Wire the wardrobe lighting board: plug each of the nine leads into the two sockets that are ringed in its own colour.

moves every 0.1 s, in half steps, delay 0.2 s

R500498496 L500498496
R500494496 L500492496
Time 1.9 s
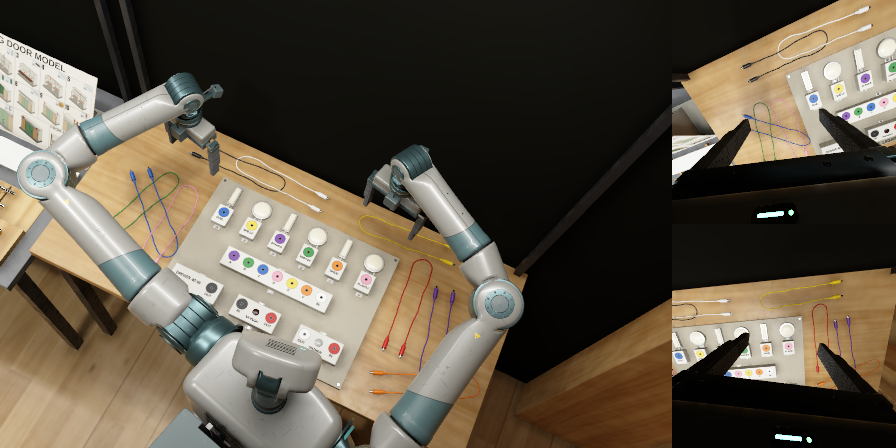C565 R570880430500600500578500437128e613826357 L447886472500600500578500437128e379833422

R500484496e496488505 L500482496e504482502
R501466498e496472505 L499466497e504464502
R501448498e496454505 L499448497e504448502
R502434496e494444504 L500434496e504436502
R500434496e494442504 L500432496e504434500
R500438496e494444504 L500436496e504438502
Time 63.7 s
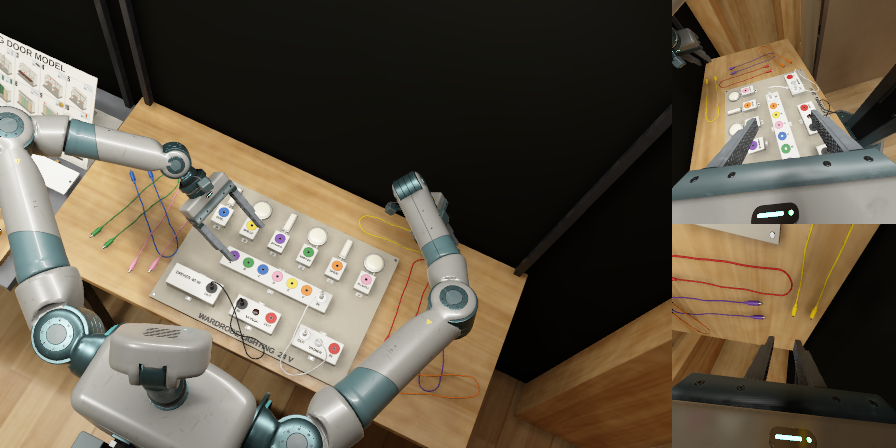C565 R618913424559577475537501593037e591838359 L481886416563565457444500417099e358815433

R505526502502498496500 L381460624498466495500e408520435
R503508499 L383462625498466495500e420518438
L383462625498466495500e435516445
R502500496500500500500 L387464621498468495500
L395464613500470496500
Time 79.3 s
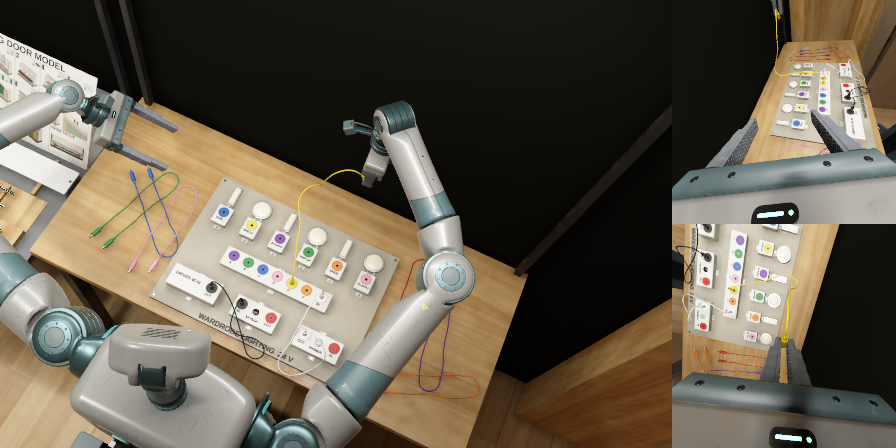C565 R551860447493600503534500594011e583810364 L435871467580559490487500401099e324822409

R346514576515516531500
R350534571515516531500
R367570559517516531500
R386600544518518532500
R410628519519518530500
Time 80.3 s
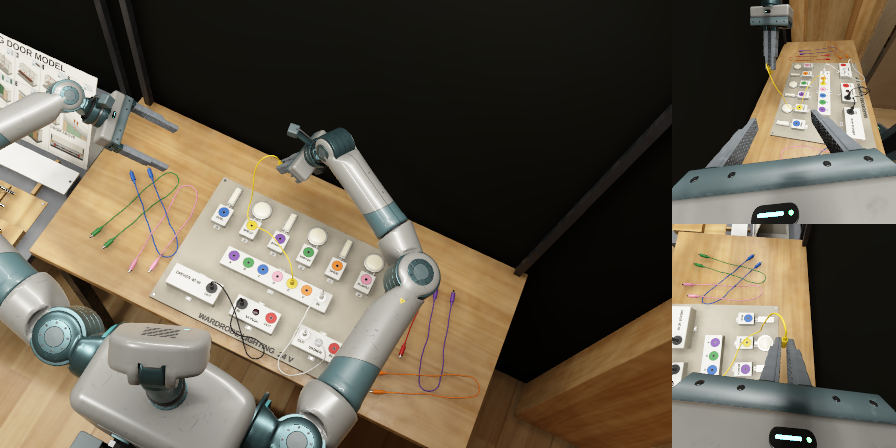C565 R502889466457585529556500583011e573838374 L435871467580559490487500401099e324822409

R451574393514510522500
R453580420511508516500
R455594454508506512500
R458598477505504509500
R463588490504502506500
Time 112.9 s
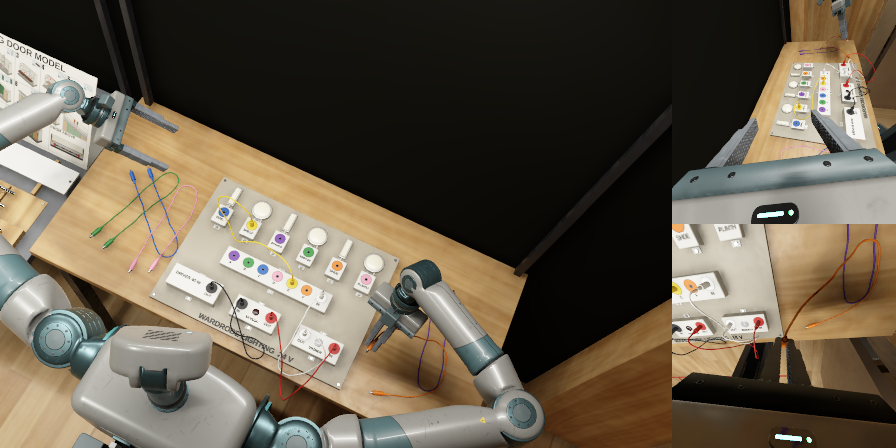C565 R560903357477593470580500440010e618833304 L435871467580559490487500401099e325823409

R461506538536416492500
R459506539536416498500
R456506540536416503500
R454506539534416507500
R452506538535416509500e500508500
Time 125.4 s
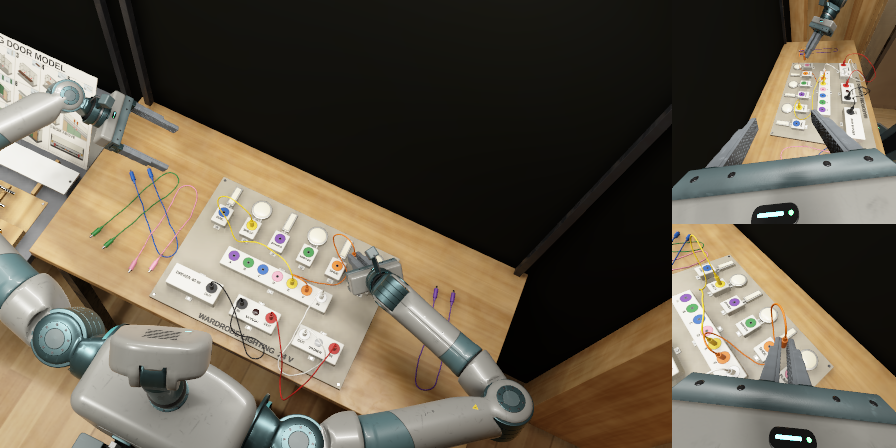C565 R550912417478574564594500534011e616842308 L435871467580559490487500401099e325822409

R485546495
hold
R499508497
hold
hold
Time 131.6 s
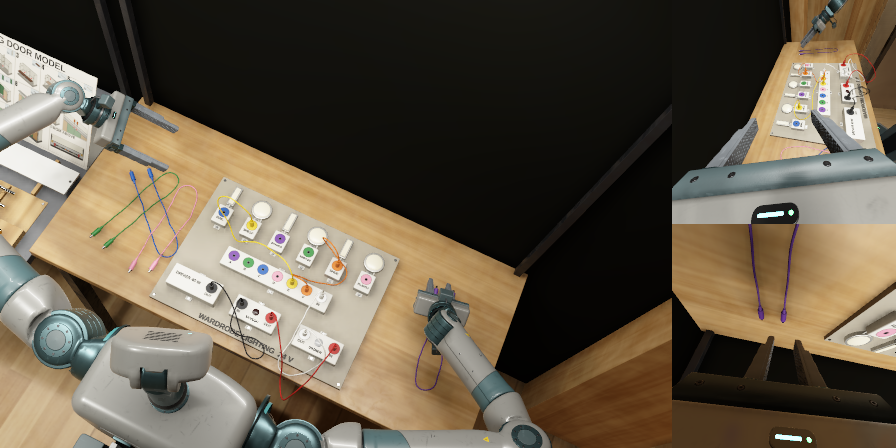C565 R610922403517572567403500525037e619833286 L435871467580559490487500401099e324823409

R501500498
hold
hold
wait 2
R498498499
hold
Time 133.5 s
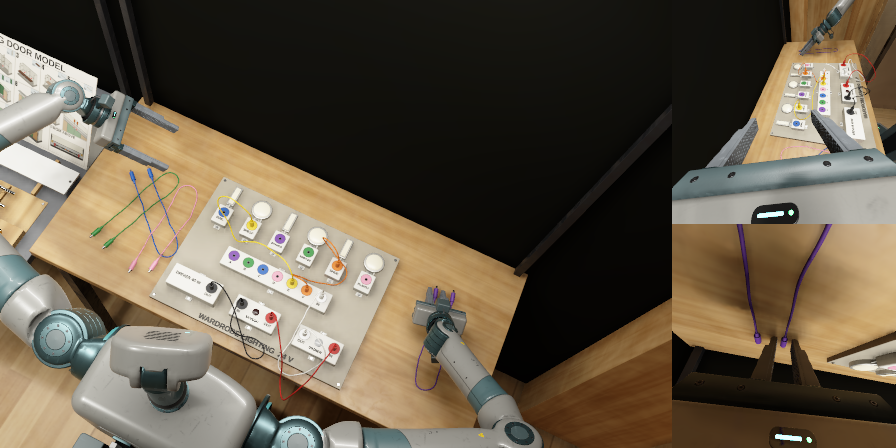C565 R611936403516571569402500522026e619841288 L435871467580559490487500401099e325823409

hold
R501500498
R501484498
R501458498497504501500
R490418502495512502500
R474384504489524504500
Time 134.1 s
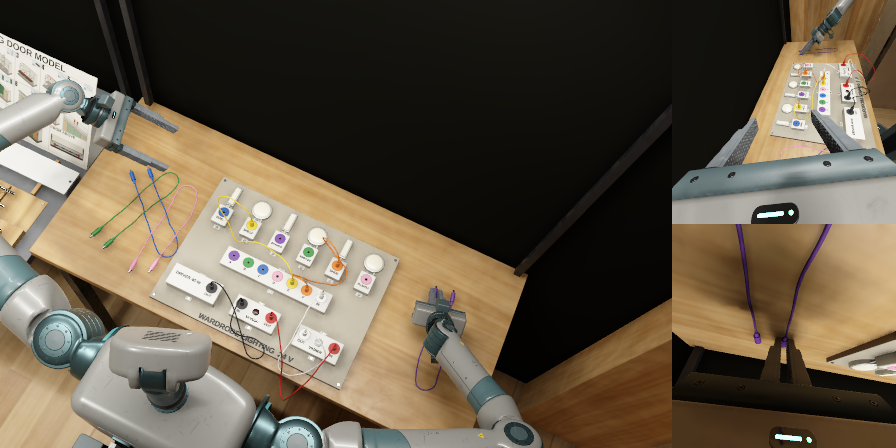C565 R611936403516571569402500522010e619841288 L435871467580559490487500401099e325823409

R453366507482540507500
R439362510474554510500
R425384515467568516500e482412639
R418410518464576521500e466414669
R410442519464580526500
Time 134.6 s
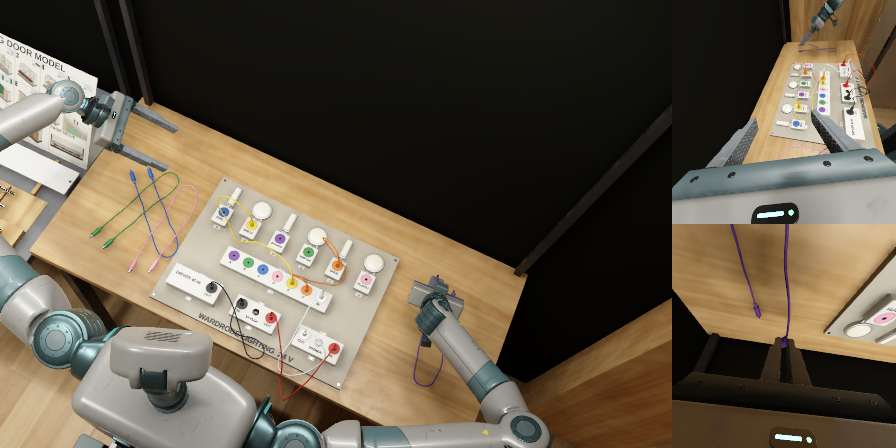C565 R605915405525577559409499540010e619830293 L435871466580559490487501401099e324823409

R407466522468582527500
R404484525473582532500
R403496527477582536500
R402504529483582538500
R400508532487580540500e452514593
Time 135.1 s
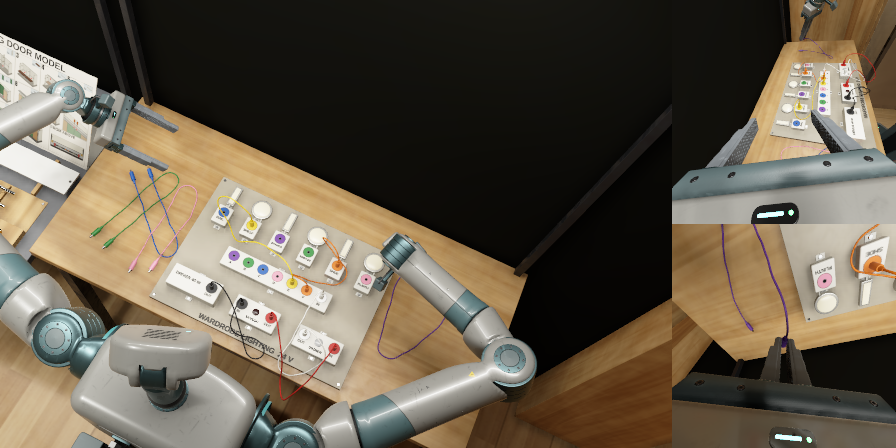C565 R588903410532592522444500583010e611817325 L435871467580559490487500401099e325823409

R399508534493580541500e461522572
R400506539498580543500e468524558
R399506540503582543500
R402504544507582543500
R401504546513580541500
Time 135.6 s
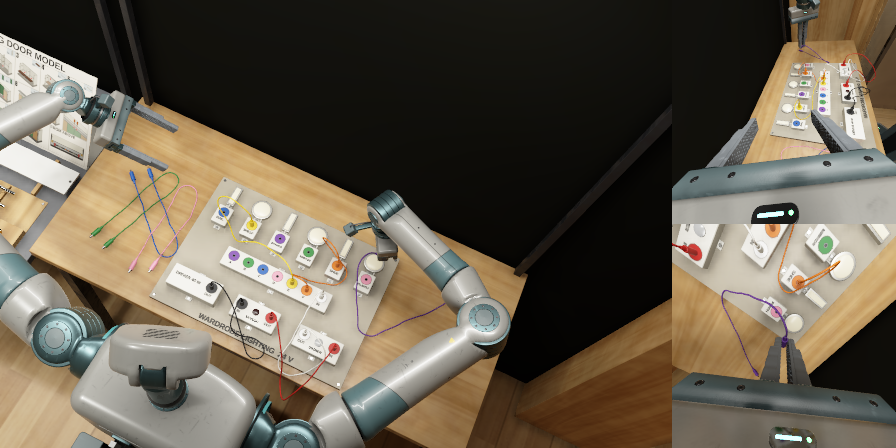C565 R567904417511599500499500600010e602819344 L435871467580559490487500401099e324823409

R404504549518580539500
R403504551521580536500e502530501
R407502553526582536500e502526501 Le505500504
R408500553529582533500e498524504
R412502555533582530500e498532505
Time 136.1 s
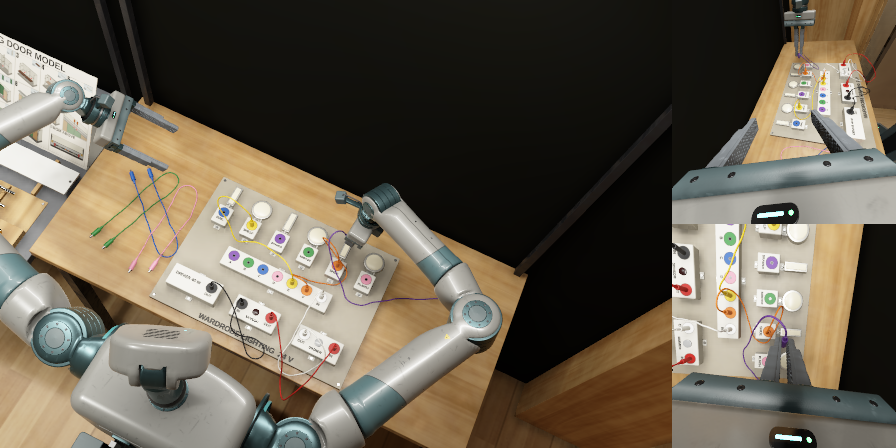C565 R547905427485598510554499584010e600826347 L435871467580559490487500401099e324822409

R413500553535580524500e489558515 Le505498504
R416500552537578521500e478598525
R415502548539578515500e459636539
R416504541541580512500e437642553
R409512518542578508500
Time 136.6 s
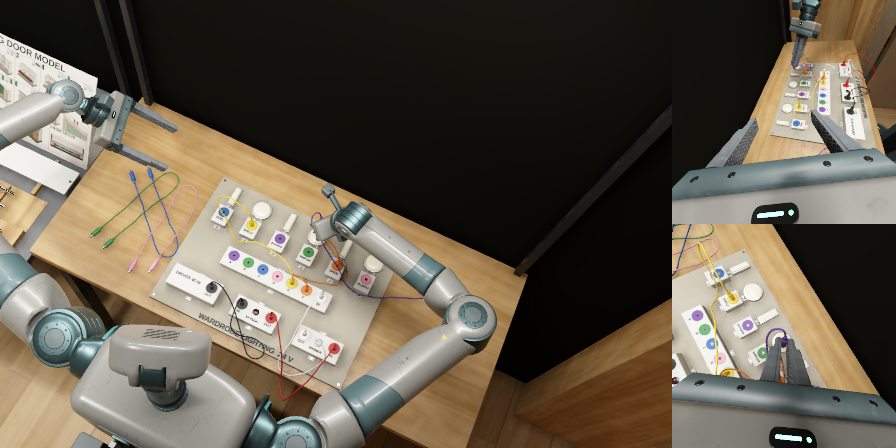C565 R529906439482589542591499541010e599835349 L435871467580559490487500401099e324822409

R401522491540572504500
R407542463532554501500
R426562450522534501500
R455572454512518499500e449576512
R479570469
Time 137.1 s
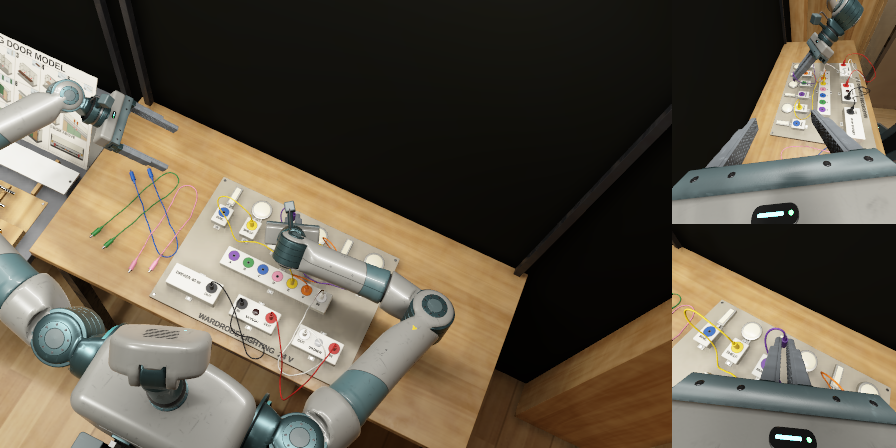C565 R510910442507574567600500491010e583861361 L435871467580559490487500401099e324822409

R494548484
hold
hold
R500500496
hold
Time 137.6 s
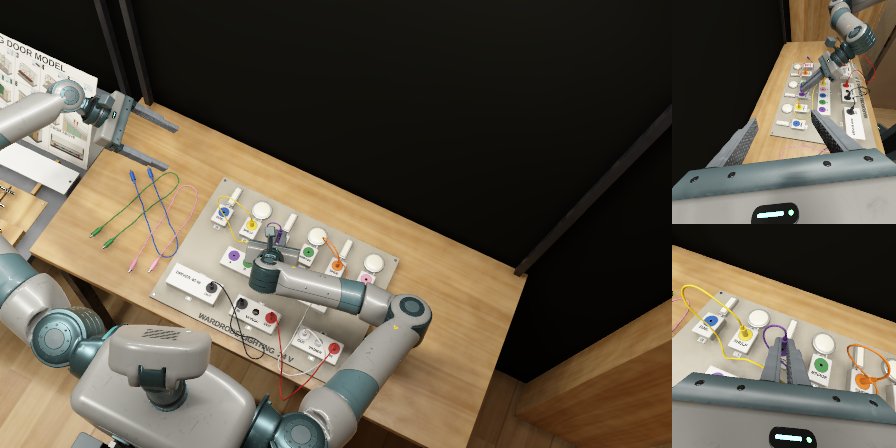C565 R504923436512570570598500483010e576873362 L435871467580559490487500401099e325822409

hold
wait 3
R503498497
hold
hold
hold
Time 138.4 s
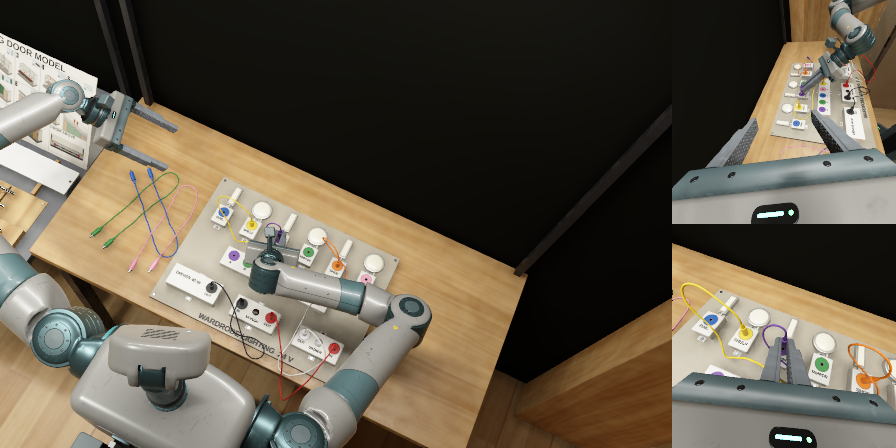C565 R504923436512570570598500483010e576873362 L435871467580559490487500401099e325822409

R499508497
R500518496
R498528495
R500528496
R500528496
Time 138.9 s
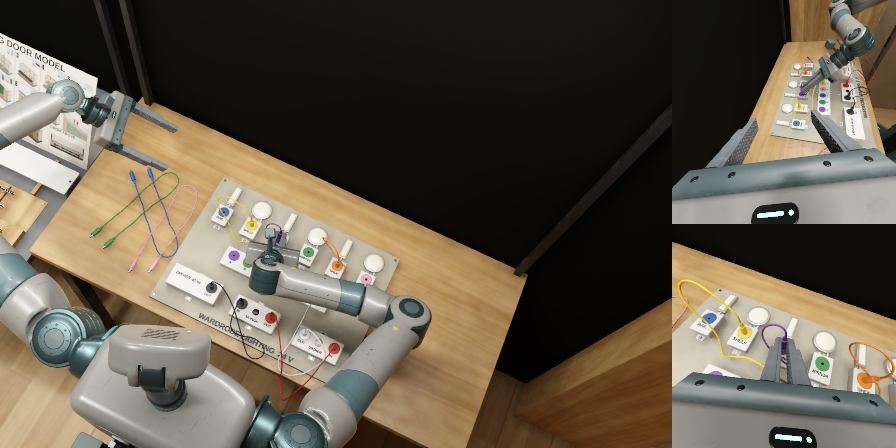C565 R504925435512571570598500483010e576874361 L435871467580559490487500401099e325822409

R500532496
R500530496
R500524496
R502508496e503492503
R502498496
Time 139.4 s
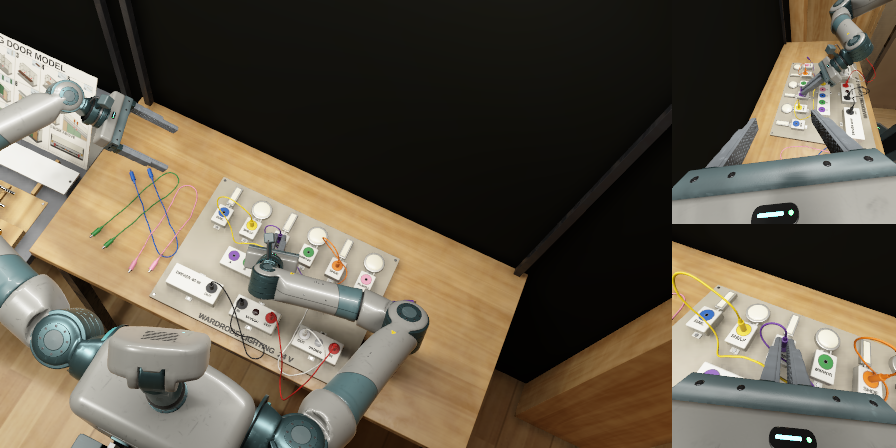C565 R504927435513569572598500482010e575877360 L435871466580559490487501401099e325822409

R501496498
hold
R502496496499500502500
hold
hold
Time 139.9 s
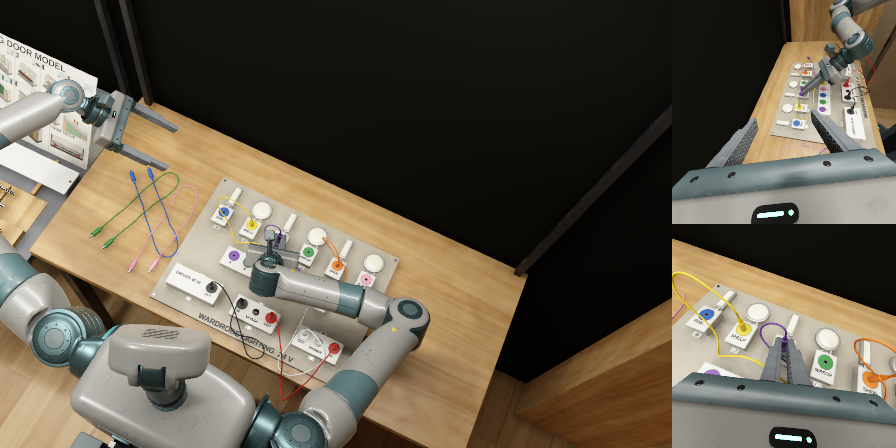C565 R504927436512570570598500483010e576875361 L435871467580559490487500401099e325822409

hold
R499496497500500500516
hold
hold
R502498496
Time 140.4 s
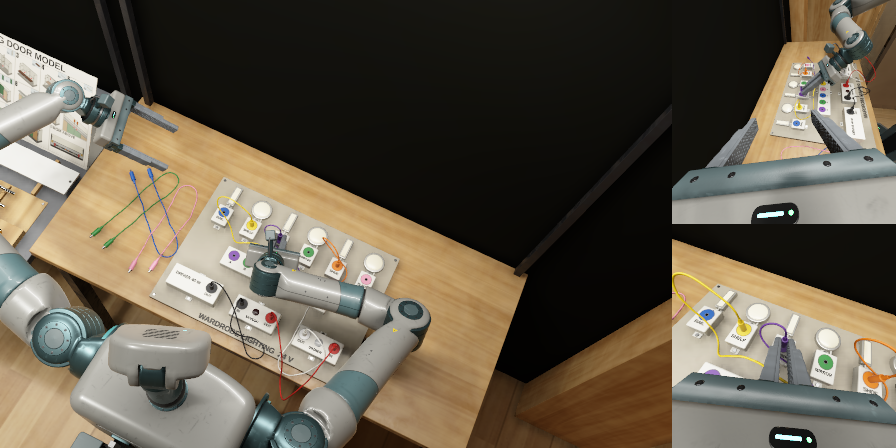C565 R504927436512571570599500483026e576875360 L435871467580559490487500401099e324822409

R500490489
R499478478
R497456462498498499500
R498434445496494500500e523462502
R512416439484482502500
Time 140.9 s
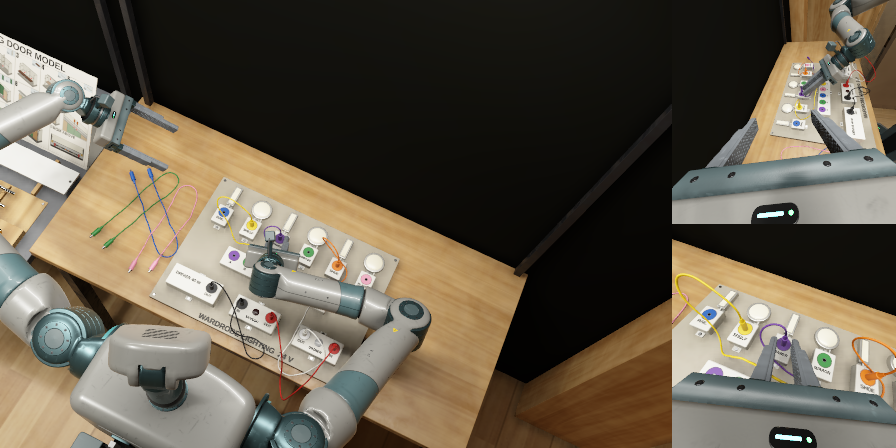C565 R503925434512571570599500483026e576875360 L435871467580559490487500401099e325822409

R530410441469464501500
R553420449454450499510
R571440453446440498500
R584464454442438494500
R591480453443436490500
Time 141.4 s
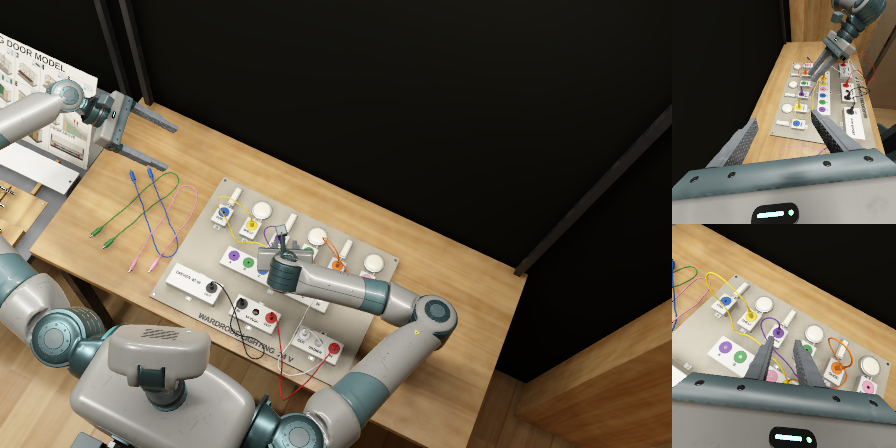C565 R508910423499582557600499503036e587860357 L435871467580559490487500401099e325822409

R595488453443436486500
R600494453445436480500
R602496453448436475500
R606498453450436469500
R610498455455436464500
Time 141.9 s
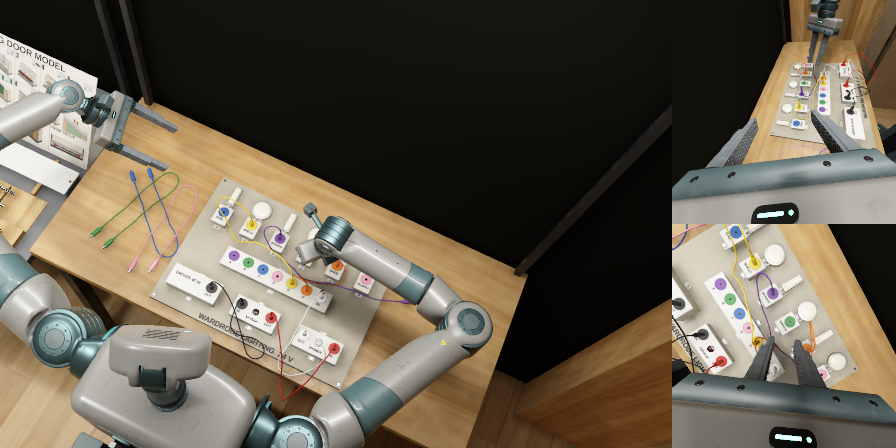C565 R528907414491598517588499547036e599840348 L435871467580559490487500401099e324822409

R614498456457436459500e481458529
R616496460463434455500e479460528
R617494462467434450500e480460524
R618496465471434448500e482452521
R623500469476436446500e485446515
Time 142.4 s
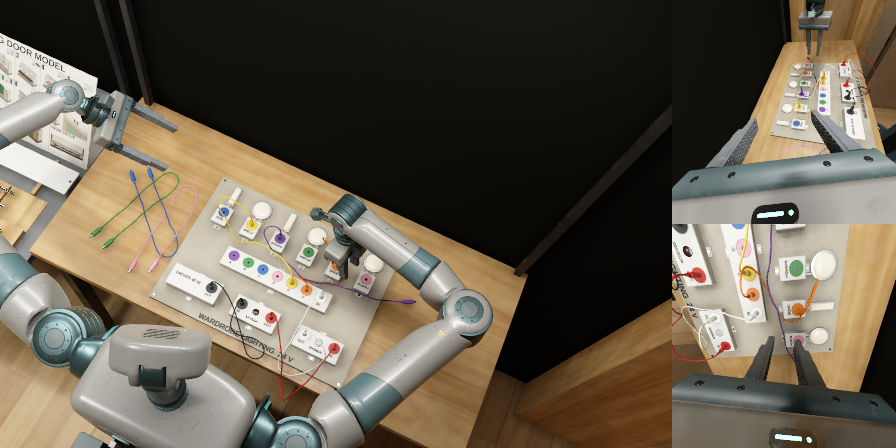C565 R550907405517598488558500581036e597832351 L435871467580559490487500401099e324822409

R629512470481436444500e494456504
R634534470486438443500
R629556472491446450500
R614578474496458461500
R590584481499470473500
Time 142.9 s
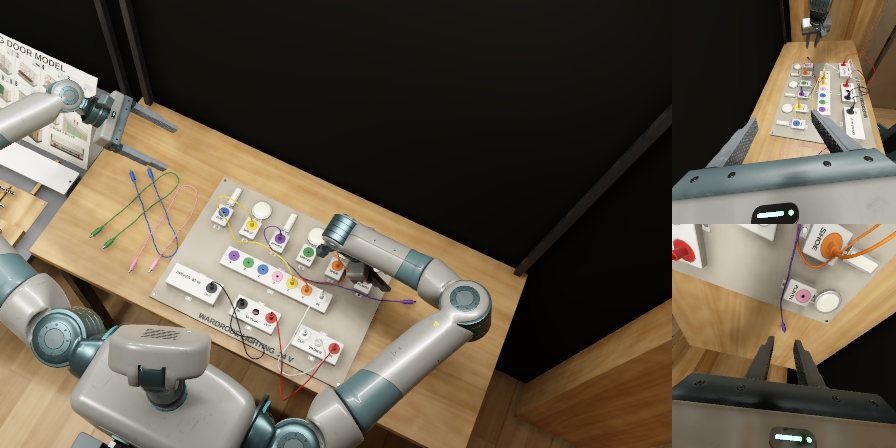C565 R576910399558581491516500599036e596823353 L434871467580559490487500401099e324822409

R564574485499482482500e515556481 Le503500503
R538550488500490491500
R518526493
hold
hold
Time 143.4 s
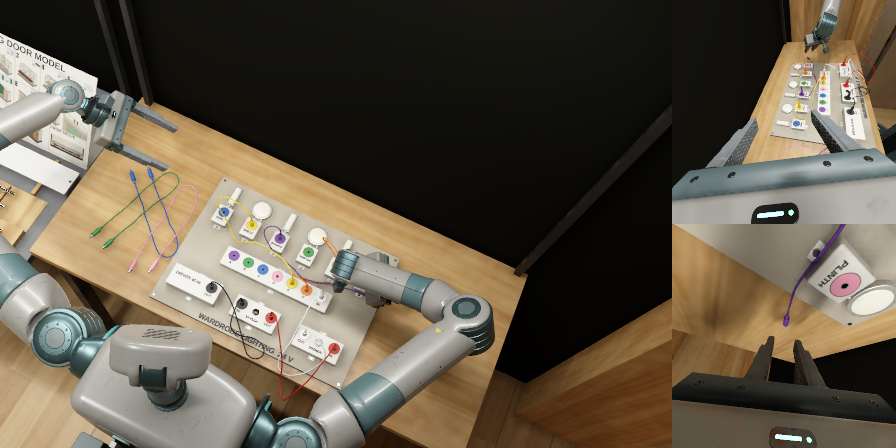C565 R592924396571571501498501600036e599832348 L435871467580559490487500401099e324822409

hold
R501520498502498501489
R501540498
R500556496502496501500
R501556498
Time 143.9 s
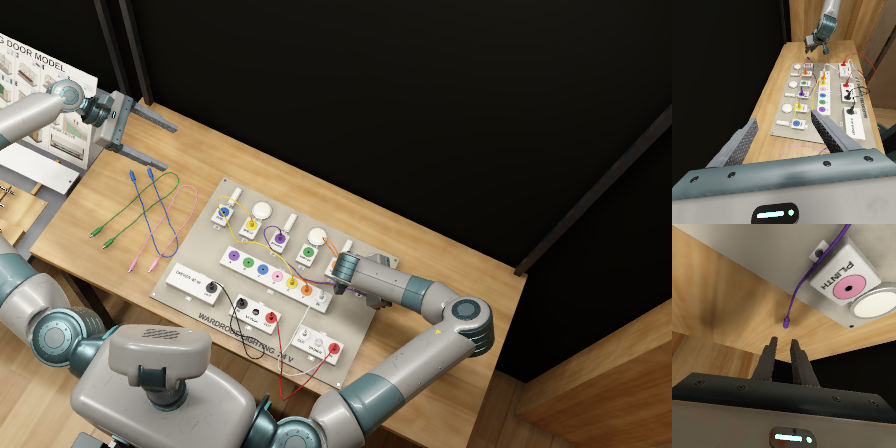C565 R592926396571571502498500600025e600833348 L435871467580559490487500401099e324823409

R499548497
R501534498
R499520497
R501508498500500500475
hold
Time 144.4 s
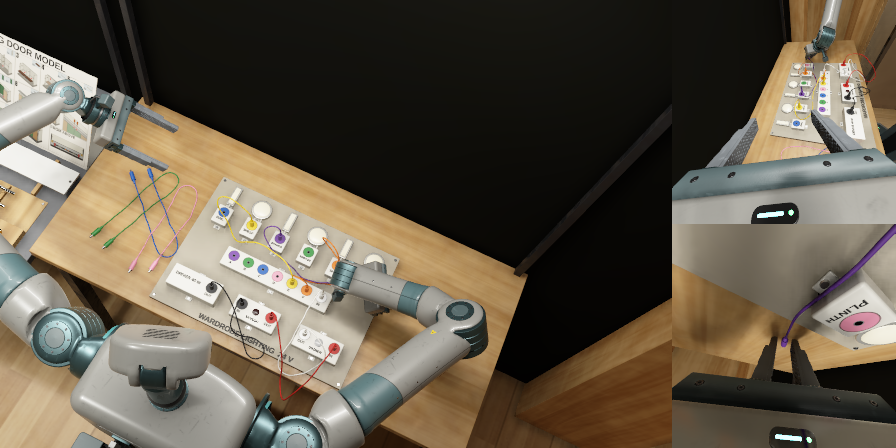C565 R592936396571571503496500600025e599841349 L435871467580559490487500401099e324822409

hold
hold
R502502501
R502484501
R502460501
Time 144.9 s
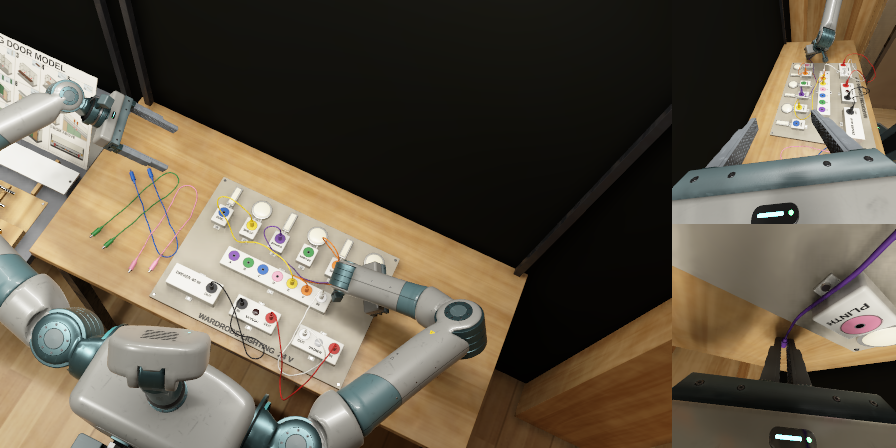C565 R592936396571570502497500600011e598841349 L435871467580559490487500401099e325822409

R503418499
R499380497e514420484 Le503502503
R486352502500502504500e511402485
R470342513500506509500
R447346527499510517500
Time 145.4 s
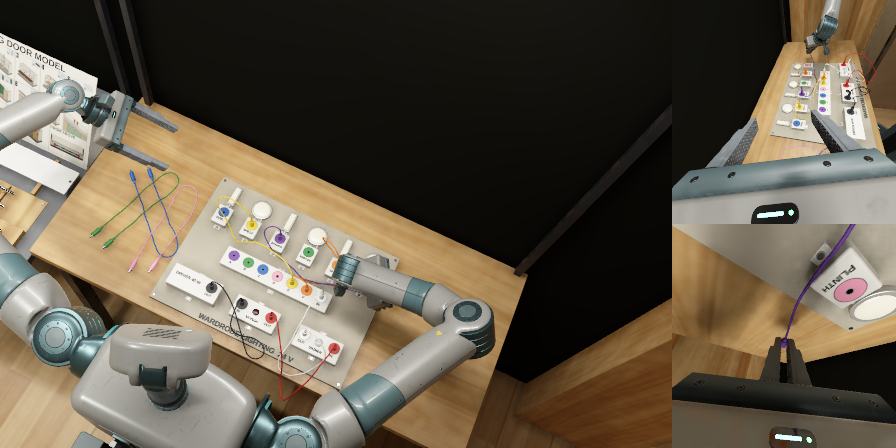C565 R592923396570571503496499600011e600834347 L435871467580559490487500401099e324823409

R428356538499516522500e471398522
R411364548499518526500e453394536
R402366553500520529500e445394539
R397368555501520531500e438392536
R397370555503520532500e437404533
